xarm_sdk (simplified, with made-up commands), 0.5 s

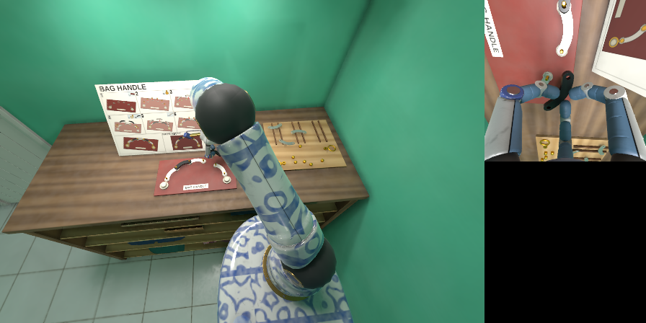R 515 207 64, 0 0 -100, 90 -44 0, 16, tips 0 -18 132, 12 8 132, -14 8 132. Base. Head -6 56. Camera 11 144 710, 56 -6 -82, -10 -99 0
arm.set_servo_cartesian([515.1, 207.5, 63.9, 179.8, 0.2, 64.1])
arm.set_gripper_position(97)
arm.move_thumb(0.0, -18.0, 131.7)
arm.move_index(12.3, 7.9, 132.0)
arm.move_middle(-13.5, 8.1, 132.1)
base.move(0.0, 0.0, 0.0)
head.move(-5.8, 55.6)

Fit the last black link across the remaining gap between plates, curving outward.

arm.set_servo_cartesian([504.4, 232.3, 37.2, 180.3, 0.1, 63.4])
arm.set_gripper_position(10)
arm.move_thumb(0.0, -14.6, 130.2)
arm.move_index(11.4, 4.2, 130.5)
arm.move_middle(-11.6, 3.5, 129.7)
